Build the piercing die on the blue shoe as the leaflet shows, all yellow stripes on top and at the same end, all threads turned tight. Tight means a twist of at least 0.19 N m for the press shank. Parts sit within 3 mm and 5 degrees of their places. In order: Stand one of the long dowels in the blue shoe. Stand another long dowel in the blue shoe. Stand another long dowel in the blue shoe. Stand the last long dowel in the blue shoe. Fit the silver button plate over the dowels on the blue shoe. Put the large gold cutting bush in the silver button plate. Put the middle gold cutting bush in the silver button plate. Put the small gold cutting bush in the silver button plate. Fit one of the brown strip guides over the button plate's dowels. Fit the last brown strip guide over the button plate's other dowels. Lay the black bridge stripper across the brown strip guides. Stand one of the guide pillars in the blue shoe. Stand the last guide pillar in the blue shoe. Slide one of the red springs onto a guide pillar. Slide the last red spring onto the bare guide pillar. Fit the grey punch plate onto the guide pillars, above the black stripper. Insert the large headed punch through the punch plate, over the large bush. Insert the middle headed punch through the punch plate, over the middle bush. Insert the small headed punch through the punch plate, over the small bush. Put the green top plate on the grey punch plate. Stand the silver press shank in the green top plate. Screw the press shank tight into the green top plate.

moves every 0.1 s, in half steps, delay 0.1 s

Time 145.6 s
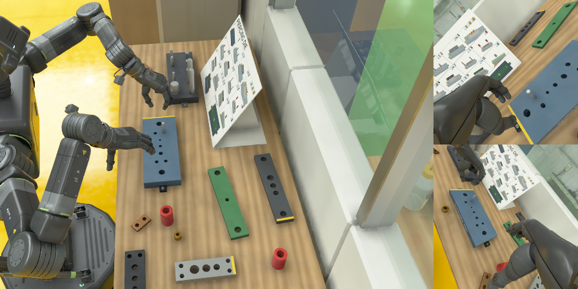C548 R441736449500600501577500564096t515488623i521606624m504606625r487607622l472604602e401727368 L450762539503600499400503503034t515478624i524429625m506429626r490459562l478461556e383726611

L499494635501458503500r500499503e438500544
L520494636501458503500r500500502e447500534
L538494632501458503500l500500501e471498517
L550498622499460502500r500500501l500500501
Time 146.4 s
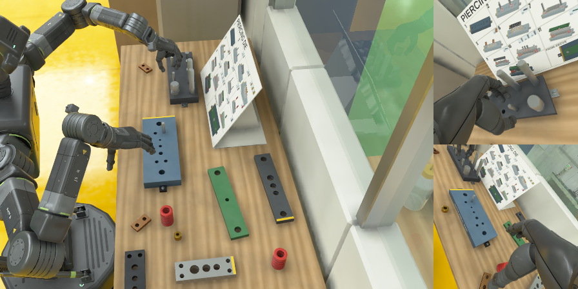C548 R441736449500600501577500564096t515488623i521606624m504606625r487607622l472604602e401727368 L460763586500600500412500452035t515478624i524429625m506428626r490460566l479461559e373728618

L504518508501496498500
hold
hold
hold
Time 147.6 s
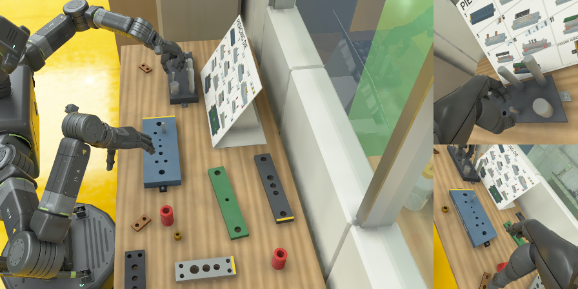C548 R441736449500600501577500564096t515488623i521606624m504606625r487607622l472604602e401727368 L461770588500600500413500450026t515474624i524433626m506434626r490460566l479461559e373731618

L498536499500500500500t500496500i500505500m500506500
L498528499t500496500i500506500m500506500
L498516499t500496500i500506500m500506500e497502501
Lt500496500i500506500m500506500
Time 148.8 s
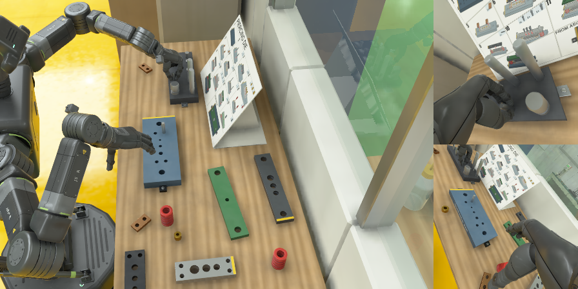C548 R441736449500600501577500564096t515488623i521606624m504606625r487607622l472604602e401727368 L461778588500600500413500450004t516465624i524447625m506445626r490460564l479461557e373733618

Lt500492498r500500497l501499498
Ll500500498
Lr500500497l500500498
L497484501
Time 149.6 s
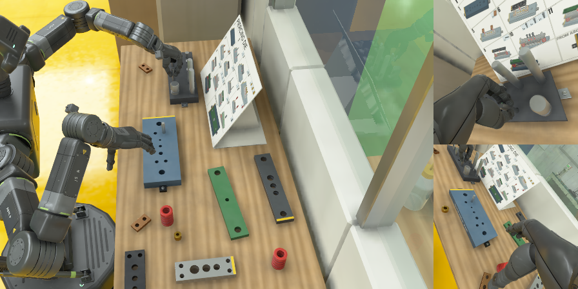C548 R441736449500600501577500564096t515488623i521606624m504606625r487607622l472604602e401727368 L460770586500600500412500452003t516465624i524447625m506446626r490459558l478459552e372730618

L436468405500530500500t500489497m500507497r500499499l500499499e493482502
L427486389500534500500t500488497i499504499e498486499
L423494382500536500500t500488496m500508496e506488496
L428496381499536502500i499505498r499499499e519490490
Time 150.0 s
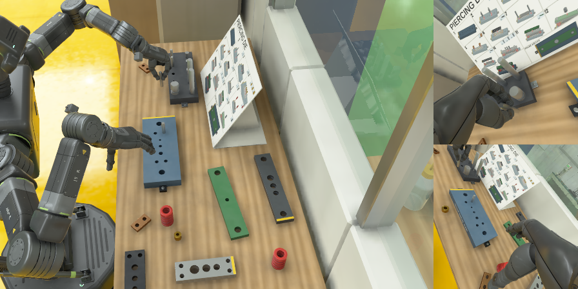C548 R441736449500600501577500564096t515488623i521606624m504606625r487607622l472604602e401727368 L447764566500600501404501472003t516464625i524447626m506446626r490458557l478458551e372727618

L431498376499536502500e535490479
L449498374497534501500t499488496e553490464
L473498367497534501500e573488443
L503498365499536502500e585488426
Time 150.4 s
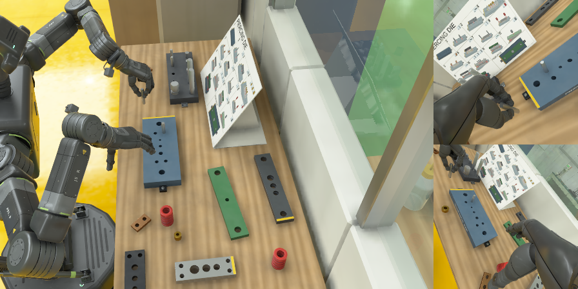C548 R441736449500600501577500564096t515488623i521606624m504606625r487607622l472604602e401727368 L436764541500600500400500496003t516465624i524448625m507446626r489457556l478458551e382724611

L530498368500536500500e584490417
L551498374498536499500e578496411
L564496378498534499500
L570498385498534499500
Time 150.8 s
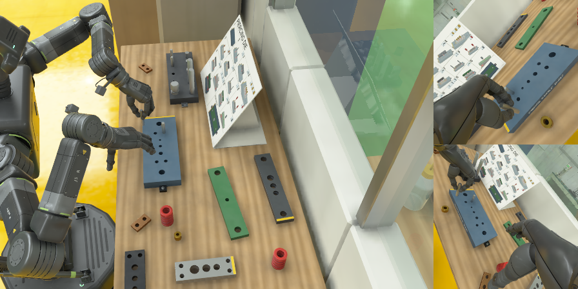C548 R441736449500600501577500564096t515488623i521606624m504606625r487607622l472604602e401727368 L443764514500600501402499521003t516465624i524448625m507446626r489457556l478458551e399723593

L572500386498534499500
L563506399499532497500
L550512418499526497500e532512428
L536518445497518497500
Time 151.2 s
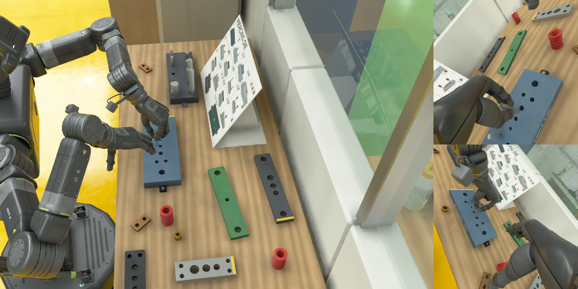C548 R441736449500600501577500564096t515488623i521606624m504606625r487607622l472604602e401727368 L455765493499600501409499541003t516465624i524448625m507446626r489457556l478458551e407725578

L521522469497512497500i499503499m499509496
L510522489
Lt499490497i499502499m499508496
L499500502500500500500t499492498m499507497
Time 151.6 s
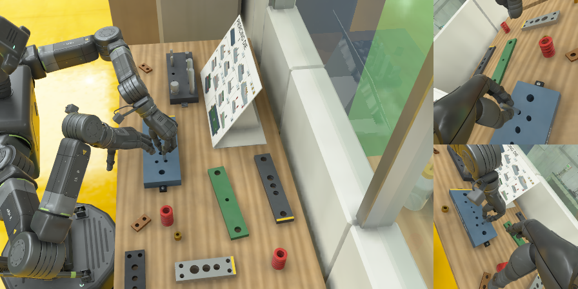C548 R441736449500600501577500564096t515488623i521606624m504606625r487607622l472604602e401727369 L461770485500600500413500550003t516465624i524447625m506446626r489457556l478458551e410729571

hold
hold
Lt499491497
L499498504501500498500
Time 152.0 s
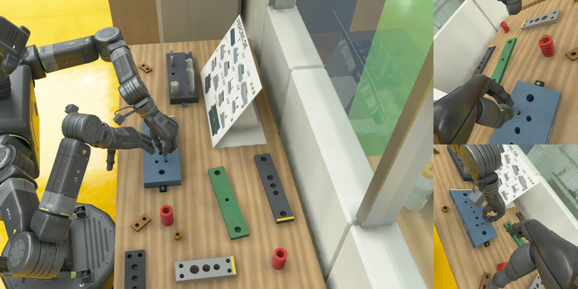C548 R441736449500600501577500564096t515488623i521606624m504606625r487607622l472604602e401727369 L461770485500600500413500550003t515465625i524447625m506446626r489457556l478458551e410729571

L499500504501500496500
L499500504
L497502503
L497504501
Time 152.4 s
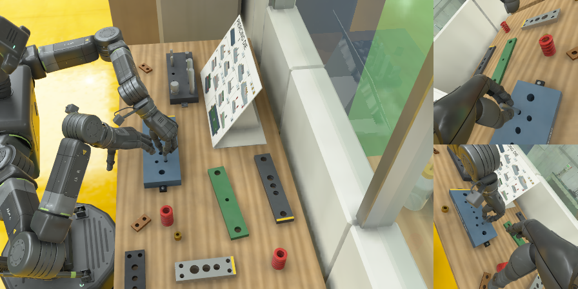C548 R441736449500600501577500564096t515488623i521606624m504606625r487607622l472604602e401727369 L461770485501600501413501550003t516465624i524447625m506446626r489457556l478458551e410729571

L497508501
L497510501
L497510501t498490497m500508496
L497508501t498489497
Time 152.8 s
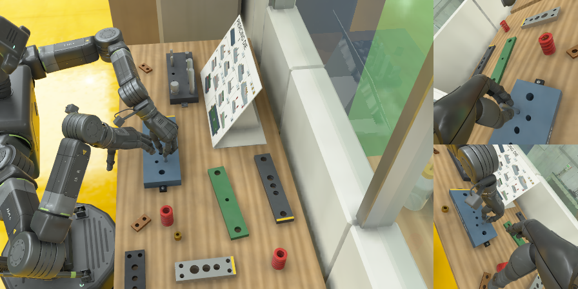C548 R441736449500600501577500564096t515488623i521606624m504606625r487607622l472604602e401727369 L461772485501600501413501550003t516465624i524447625m506446626r489457556l478458551e410730571

L497506501t499488496m500509495
L497508501
L497508501
L497508501
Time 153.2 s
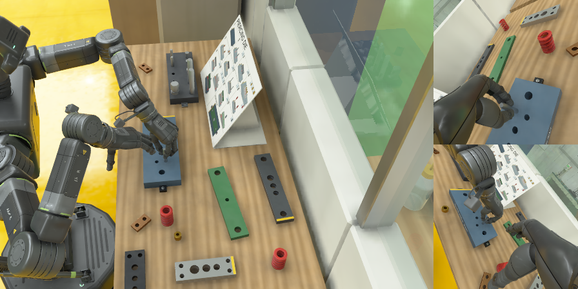C548 R441736449500600501577500564096t515488623i521606624m504606625r487607622l472604602e401727369 L461774485501600501413501550003t515465624i524447625m507446626r489457556l478458551e410731571

L497508501
L497508501t499490497m499508496
L497508501t498492497
L497504501
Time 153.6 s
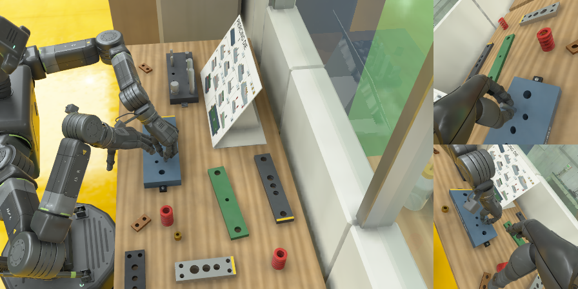C548 R441736449500600501577500564096t515488623i521606624m504606625r487607622l472604602e401727369 L461777485501600501413501550003t515465624i524447625m507446626r489457556l478458551e410733571

Li500502499
L497498501t499491497
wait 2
L497498501500498500500t499494499i500501500m499505498
L497498501500496500500t500499500i500501500m500501500
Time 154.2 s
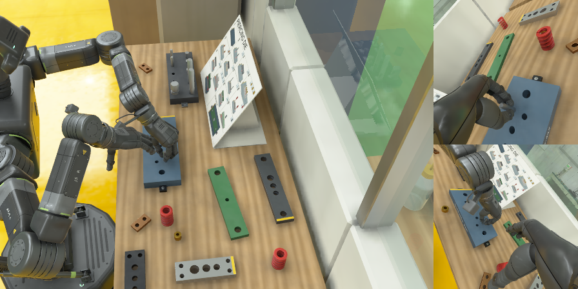C548 R441736449500600501577500564096t515488623i521606624m504606625r487607622l472604602e401727369 L461777485501600501413501550003t515465624i524447625m507446626r489457556l478458551e410733571

L497496501501498498500t500501500i500499500m500499500
L497492501501502498500t500502500i500498500m500498500
L497474501i500497500m500498500
L496452505t500502500i500497500m500497500e497472501
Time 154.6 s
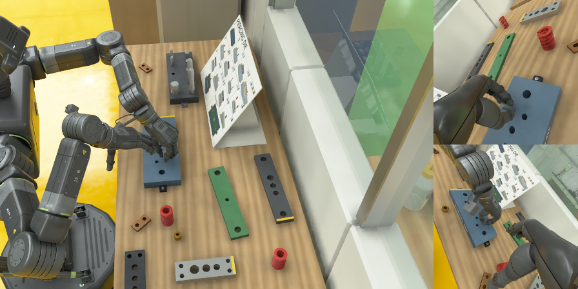C548 R441736449500600501577500564096t515488623i521606624m504606625r487607622l472604602e401727369 L461776485502600501413501550007t515468625i524446625m507444626r489457556l478458551e410732571

L490434528t500507500i500491500m500490499r500501502l500501502e490464522
L482432557t500512500i500485500m500486499r501503503e479466548
L475452595499500502500t500510500i500486500m500487499r500502506l501502505e466484579
L467472622t500505500m500493500r500501504l501501503e448496605
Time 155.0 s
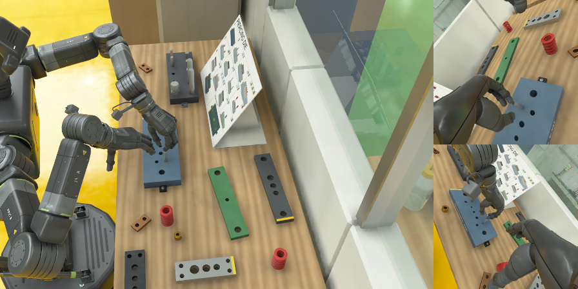C548 R441736448500600501577500564096t515488623i521606624m504606625r487607622l472604602e401727369 L459764492502600501413501550027t515476625i524435625m507433625r490460559l478459553e406726581

L463490635r500500503e437508611
L462492637t500499500r500500502l501502503e425510609
L464496638r500500502e417514602
L467496635r500500502l500501503e412514592
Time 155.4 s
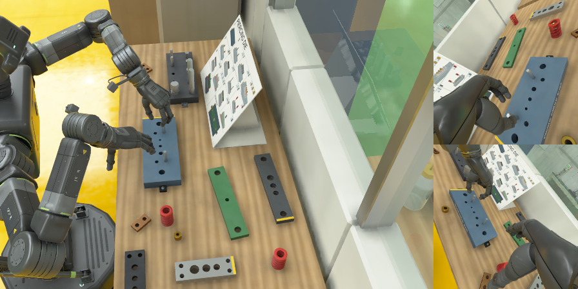C548 R441736449500600501577500564096t515488623i521606624m504606625r487607622l472604602e401727368 L452762520502600501413501550034t515478625i524429625m507429625r490460563l479461557e391728603

L472498639r500500502e406518586
L479496637r500500502e410518570
L492494637499500502500e414514557
L501496640
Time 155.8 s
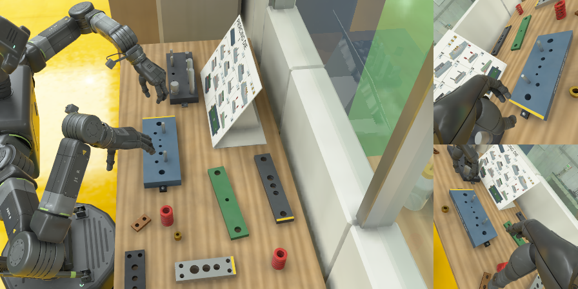C548 R441736449500600501577500564096t515488623i521606624m504606625r487607622l472604602e401727368 L447762547502600501413501550034t515478625i524429625m507429625r490460565l478461559e373731618

L512496640
L518496636
L523494638
L526496636
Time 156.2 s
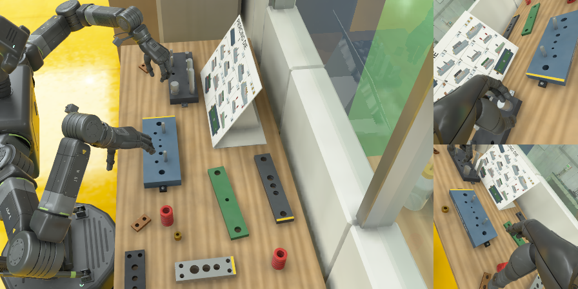C548 R441736449500600501577500564096t515488623i521606624m504606625r487607622l472604602e401727368 L450761576501600500413501550034t515478625i524429625m507429625r490460566l478461559e362734623

L527498635e495498502
L525502628e503496499
L521506607500500500500
L516514582
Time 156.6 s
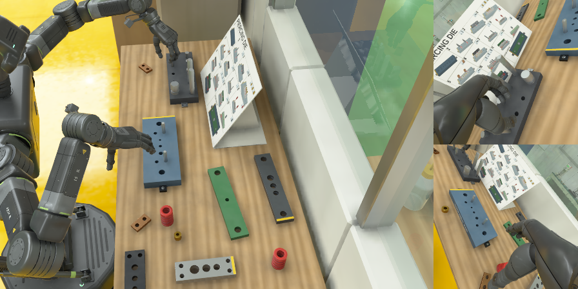C548 R441736449500600501577500564096t515488623i521606624m504606625r487607622l472604602e401727368 L456761603501600500413501550034t515478625i524429625m507429625r490460566l478461559e362734623

L509522552
L503522527
L501516509
hold
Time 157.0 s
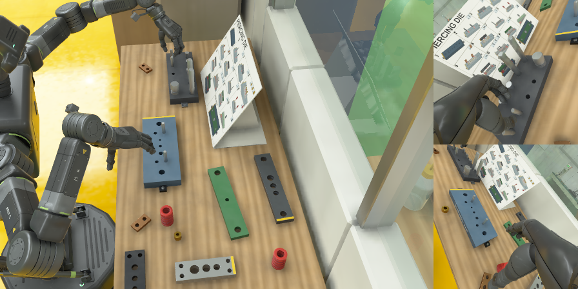C548 R441736449500600501577500564096t515488623i521606624m504606625r487607622l472604602e401727368 L458766613500600499413501550034t515478625i524429625m507429625r490460566l478461559e363736623

hold
hold
hold
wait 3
L499510497t500494500i499504500m500505500
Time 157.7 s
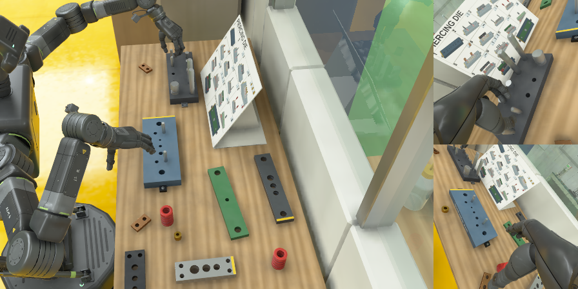C548 R441736449500600501577500564096t515488623i521606624m504606625r487607622l472604602e401727368 L458766613500600500413501550034t515478625i524429625m507429625r490460566l478461559e363736623

L501524498502502501500
L500538500m500506500
L500542500t500495500i500504501m500506500
L498538499t500495500m500506500
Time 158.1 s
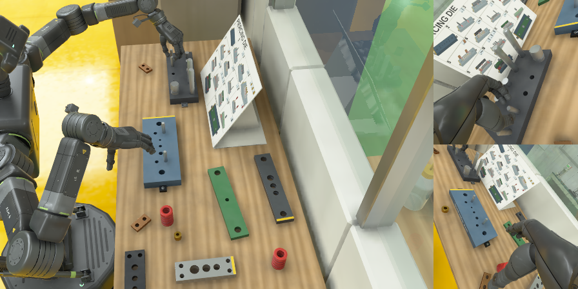C548 R441736449500600501577500564096t515488623i521606624m504606625r487607622l472604602e401727368 L458773612500600500414500550022t515471625i523433625m507435626r490460566l478461559e363739623

L498530499i500505500m500506500
L497514501t500495500i500507500m500506500
L498504499t500495500i500507500m500506500
Lt500495500i500506500m500506500
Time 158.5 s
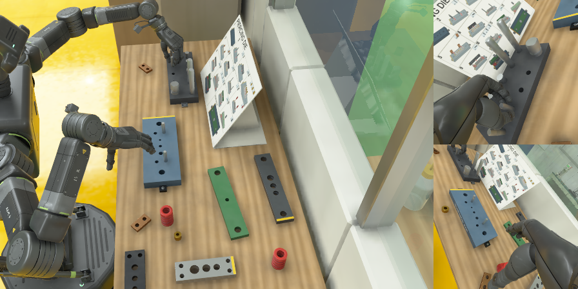C548 R441736449500600501577500564096t515488623i521606624m504606625r487607622l472604602e401727368 L458778613500600500414500550009t515466625i524440626m507443626r490460566l478461559e363741623

Li500507500m500506500
Lt499500499i500507499m499501499
Lt500497499i500504499m499503498
Lt500491498m499504498
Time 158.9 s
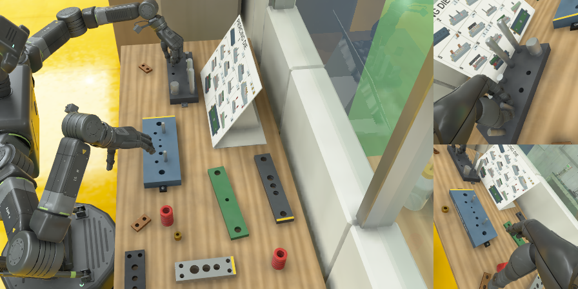C548 R441736449500600501577500564096t515488623i521606624m504606625r487607622l472604602e401727368 L458778612500600500414500550005t515466625i524447626m506445626r490460566l478461559e363741623

Lt501487497i499501499m500506498r500500497l501499498
Li499502499m500505498
Lt501490497i499504499m500506498r500500497l501499497
Li499504498r500500497
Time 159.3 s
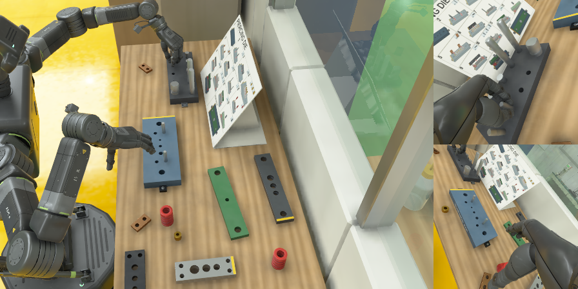C548 R441736449500600501577500564096t515488623i521606624m504606625r487607622l472604602e401727368 L458778612500600501414500550003t516463625i524445626m506445626r490460563l479460557e363741623

Ll500500498
Lm499506497r500500497l500500498
L498484499
L498462499r500499497l500499498
L493442485500506500500e504474499
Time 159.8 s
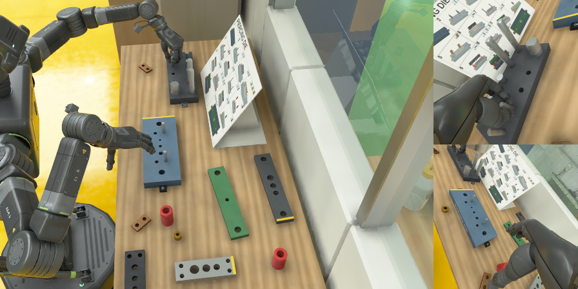C548 R441736449500600501577500564096t515488623i521606624m504606625r487607622l472604602e401727368 L458776613500600500414500550003t516463625i524445625m506446626r490460560l479460554e363740623

L481436459500520500500
L468446427500538500500t499490497i499504499m500506497r500499498l500499498
L456466397500552500500t499489496i499505499
L451484381497558501500t499487495i499505498m500507496
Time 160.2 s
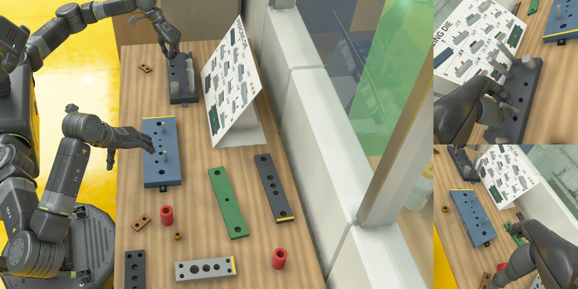C548 R441736449500600501577500564096t515488623i521606624m504606625r487607622l472604602e401727368 L454765602500600501424500565003t516463625i524445625m506446626r490459557l478459552e363737623

L449494374497560501500r499499499e515502495
L454496371497560501500t500488496e527500488
L462498368500560500500r500498499e543502479
L475496366500560500500e563504467
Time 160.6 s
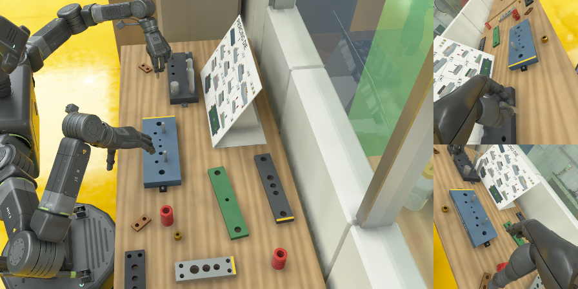C548 R441736449500600501577500564096t515488623i521606624m504606625r487607622l472604602e401727368 L445764577500600500457500590002t516463624i524446625m506445626r490458556l478458551e368737621

L487496362499562502500t499490497i499504499m500507497e581502452
L501498365497560501500t499491497i499503499m500506497e594500438
L512496364498562499500t499489497i499504499e603498420
L521498369498560499500t499488496m499507497e604498405
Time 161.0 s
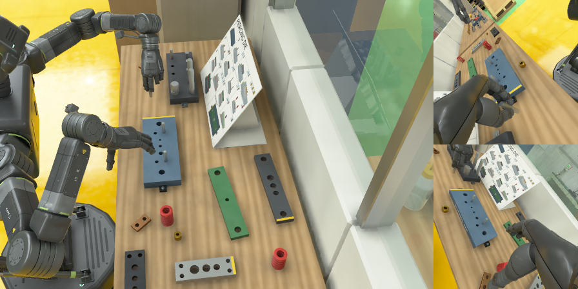C548 R441736449500600500577500564096t515488623i521606624m504606625r487607622l472604602e401727368 L443764549500600500499500600003t516463624i524446625m506445626r490457556l478458551e386737609

L525498371498558499500e600494391
L522508385500552500500i498505498m500508497e583496391
L516512408500542500500t500488496m500508496
L509518438500532500500
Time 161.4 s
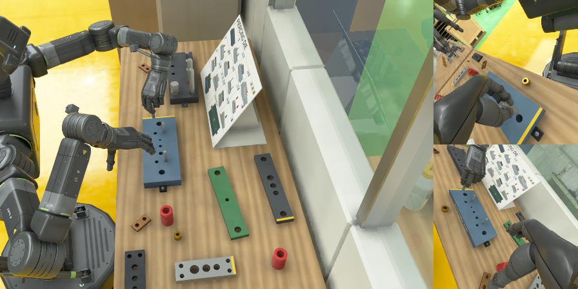C548 R441736448500600501577500564096t515488623i521606624m504606625r487607622l472604602e401727368 L448765524500600500538500592002t515463624i524446625m506445626r490457556l478458551e404736587

L506524466498520499500
L503522486499510497500
hold
hold
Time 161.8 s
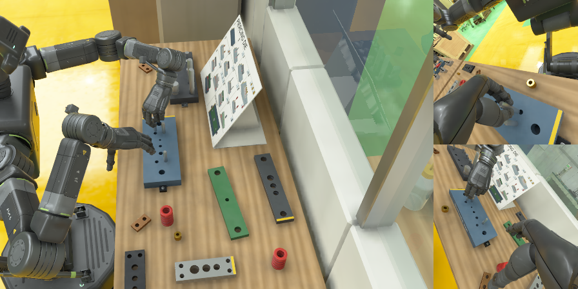C548 R441736449500600501577500564096t515488623i521606624m504606625r487607622l472604602e401727369 L450769517500600500550500587002t515463624i523446625m506445626r490457556l478458551e406739582

hold
hold
hold
L497498503
L496498505
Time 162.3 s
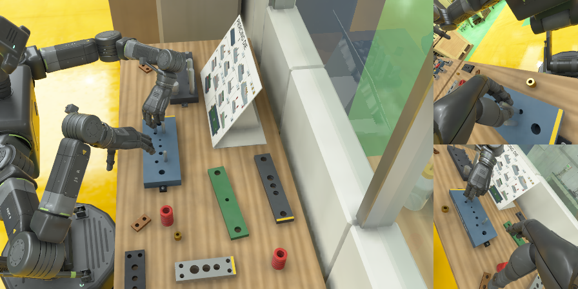C548 R441736449500600501577500564096t515488623i521606624m504606625r487607622l472604602e401727368 L450769517500600500550500587002t515463624i523446625m506445626r490457556l478458551e406738582

hold
hold
hold
L497500503497500503500
L495502507490500505500
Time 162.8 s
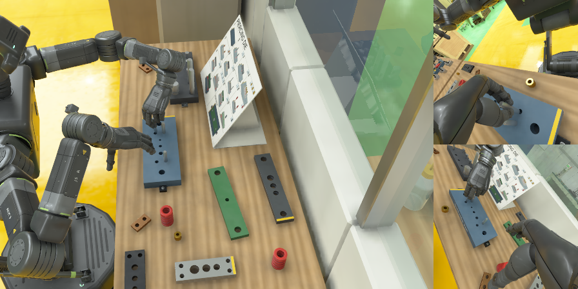C548 R441736449500600501577500564096t515488623i521606624m504606625r487607622l472604602e401727368 L450770517500600499550500587002t515463624i523446625m506445626r490457556l478458551e406739582

L497502509488500504500
L497502508
L497504501
L496508499
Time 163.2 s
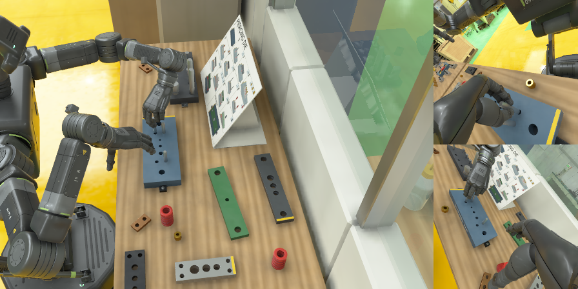C548 R441736449500600501577500564096t515488623i521606624m504606625r487607622l472604602e401727368 L449770518497600494550507587002t515463624i523446625m506445626r490457556l478458551e405741584

L498508499
L497508501
L497508503
L497508503
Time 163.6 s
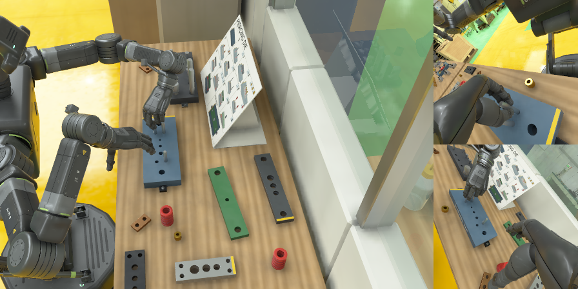C548 R441736449500600501577500564096t515488623i521606624m504606625r487607622l472604602e401727368 L449773518497600494550507587002t515463624i523446625m506445626r490457556l478458551e405743584

L497508501t499488496i499504499
L497508501
L497510501
L497508501
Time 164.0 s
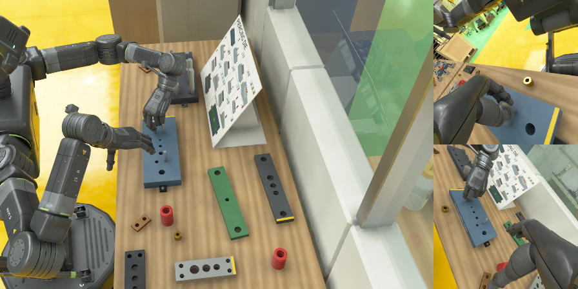C548 R441736449500600501577500564096t515488623i521606624m504606625r487607622l472604602e401727368 L449775518497600494550507587002t515463624i523445626m506445626r490457556l478458551e405744584

L497508501
L497508501t498490496
L497508501t498492497i500503499m500507497
hold
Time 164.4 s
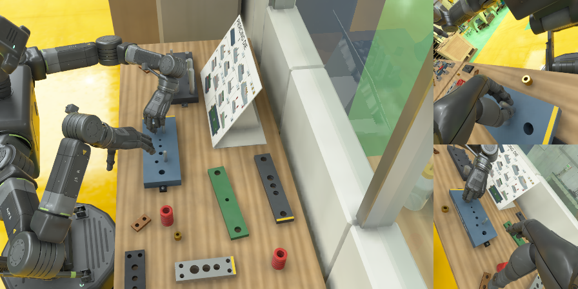C548 R441736449500600501577500564096t515488623i521606624m504606625r487607622l472604602e401727368 L449777518497600494550507587003t515463624i523446626m506445626r490457556l478458551e405745584

Lt499491497
Lt499489497i499503499
Lt499488496m499508496
Lt499489497m499507497
L497500501500498500500t500496499i500501500m500503499
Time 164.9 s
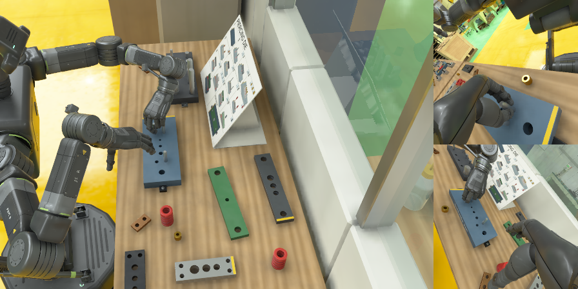C548 R441736449500600501577500564096t515488623i521606624m504606625r487607622l472604602e401727368 L449777518498600494550507587002t515463624i524446625m507445626r490457556l478458551e405745584

L497500501500496500500t500501500i500499500m501500500e498494506
L497498501t500502500i500499500m500499500
L497494503500502500500t500502500i500498500m500498500
L497480503t500502500i500498500m500497500
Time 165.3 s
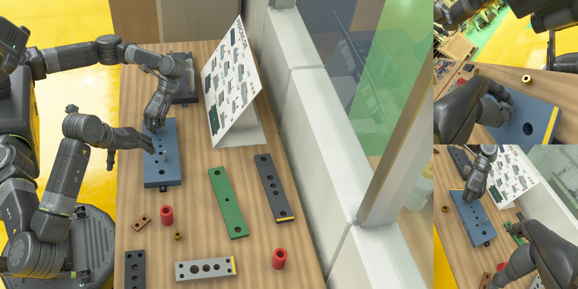C548 R441736449500600501577500564096t515488623i521606624m504606625r487607622l472604602e401727368 L449777518497600494548507587006t515465625i524445626m507444626r490457556l478458551e405744584

L499458504t500504500i500495500m500495500
L500440519500492500500t500509500i500489500m500488499r500501502l500501504
L501432540500482500500t500512500i500486500m500486499r500502506l500501503
L502446579501466498500t500508500m500490499r500502504l501502506
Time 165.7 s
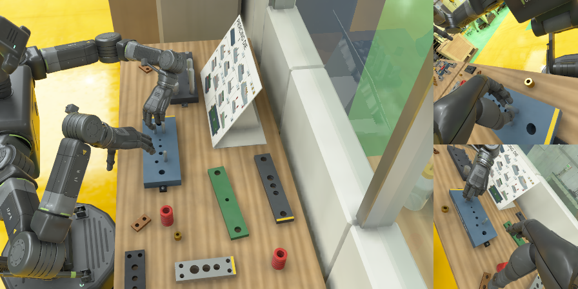C548 R441736448500600501577500564096t515488623i521606624m504606625r487607622l472604602e401727369 L450769520498600494546507589020t515471625i524437626m507435626r490457557l478459553e404740587

L504466610503454499500r500502506e445482584
L505484629502446501500r500501505l500500503e434490589
L505490631502446501500r500501505l500500502e431496580
L507494630502446501500r500500502l500500502e430498571
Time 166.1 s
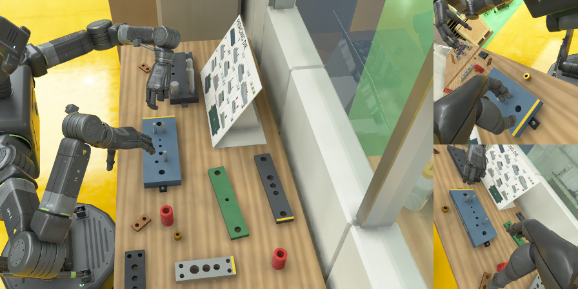C548 R441736449500600501577500564096t515488623i521606624m504606625r487607622l472604602e401727368 L451763542500600495515505599034t515477625i524429626m507428625r490460564l478460558e391737604

L507496630502446501500r500500501e431496563
L506496632504446501500e435496553
L505494631504446499500e440496544
L506494634504446499500e442492539
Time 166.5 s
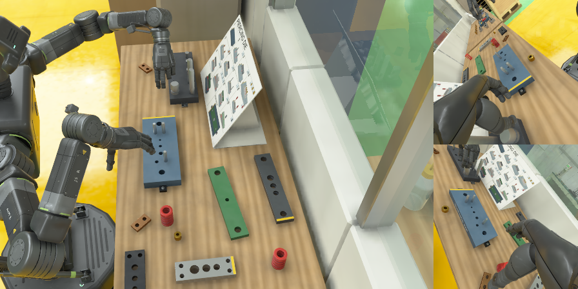C548 R441736449500600501577500564096t515488623i521606624m504606625r487607622l472604602e401727368 L453762569501600496477504597034t515477625i524429626m507428625r490460566l478461559e378737615

L507496630502448501500e447494530
L509494630502446501500e455492524
L508494628502446501500e464492519
L506498627504446501500e471492515
